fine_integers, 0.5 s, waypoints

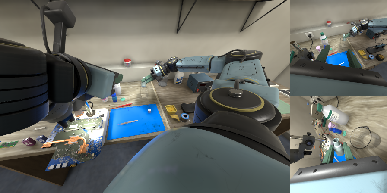R 408 -515 152, 64 57 -51, 6 -70 -71, 29. L 309 -213 354, 44 -80 -41, -90 -38 -23, 55. Camera 72 -68 483, 46 -62 -64, -80 -59 0
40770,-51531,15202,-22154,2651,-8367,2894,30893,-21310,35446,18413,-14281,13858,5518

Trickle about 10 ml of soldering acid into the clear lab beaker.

40510,-51450,13299,-20137,4604,-5302,0,30927,-21340,35417,18418,-14283,13852,5518
